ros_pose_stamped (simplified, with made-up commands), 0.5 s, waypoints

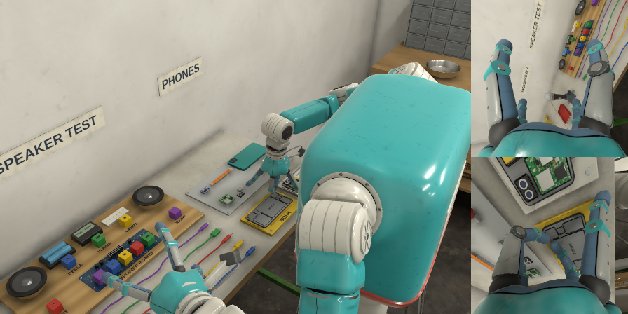R 346 -180 28, 1 -1 -100, -23 97 -1, 5, tips 0 -9 112, 82 0 119, 0 9 112, -82 0 119. L 231 467 349, 87 -38 -30, -48 -80 -38, 126, tips 0 73 123, 73 0 123, 0 -73 123, -73 0 123. Base. Camera -139 822 902, 43 -70 -56, -86 -52 -2
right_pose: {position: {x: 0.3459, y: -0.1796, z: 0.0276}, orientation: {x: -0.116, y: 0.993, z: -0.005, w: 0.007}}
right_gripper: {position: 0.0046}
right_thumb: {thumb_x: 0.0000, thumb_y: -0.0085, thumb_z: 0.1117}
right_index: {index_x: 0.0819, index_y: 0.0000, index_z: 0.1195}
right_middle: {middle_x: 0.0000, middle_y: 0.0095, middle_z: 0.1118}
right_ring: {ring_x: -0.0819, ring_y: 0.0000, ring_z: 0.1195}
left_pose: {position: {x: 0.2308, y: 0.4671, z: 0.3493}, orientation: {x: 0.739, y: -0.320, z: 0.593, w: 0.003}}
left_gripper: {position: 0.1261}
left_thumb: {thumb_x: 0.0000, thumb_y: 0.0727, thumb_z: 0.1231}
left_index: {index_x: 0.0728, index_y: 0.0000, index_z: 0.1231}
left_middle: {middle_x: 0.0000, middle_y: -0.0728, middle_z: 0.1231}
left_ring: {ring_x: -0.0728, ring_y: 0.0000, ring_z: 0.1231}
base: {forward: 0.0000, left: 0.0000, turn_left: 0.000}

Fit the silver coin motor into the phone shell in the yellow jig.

right_pose: {position: {x: 0.3253, y: -0.1742, z: 0.0179}, orientation: {x: -0.075, y: 0.997, z: -0.002, w: 0.004}}
right_gripper: {position: 0.0000}
right_thumb: {thumb_x: 0.0000, thumb_y: -0.0050, thumb_z: 0.1087}
right_index: {index_x: 0.0857, index_y: 0.0000, index_z: 0.1163}
right_middle: {middle_x: 0.0000, middle_y: 0.0039, middle_z: 0.1074}
right_ring: {ring_x: -0.0857, ring_y: 0.0000, ring_z: 0.1163}
left_pose: {position: {x: 0.2309, y: 0.4670, z: 0.3493}, orientation: {x: 0.739, y: -0.320, z: 0.593, w: 0.003}}
base: {forward: 0.0000, left: 0.0000, turn_left: 0.001}
